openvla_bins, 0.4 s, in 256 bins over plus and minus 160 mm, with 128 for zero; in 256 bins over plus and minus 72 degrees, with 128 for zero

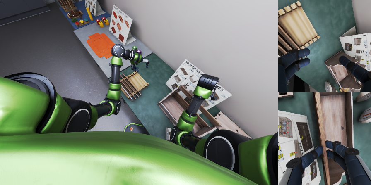R 409 52 679, -1 60 80, -84 43 -33, 1, tips 0 -10 145, 12 8 147, -12 8 146. L 24 -190 723, 39 32 86, 92 -20 -34, 61, tips 0 40 138, 12 -39 139, -12 -39 139. Base. Camera 861, 0 -42 -91

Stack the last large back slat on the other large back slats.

127 130 133 128 128 128 0 128 128 128 128 128 128 128 128 128 128 128 128 128 128 128 123 128 128 128 128 128 128 128 128 128 128 128 128
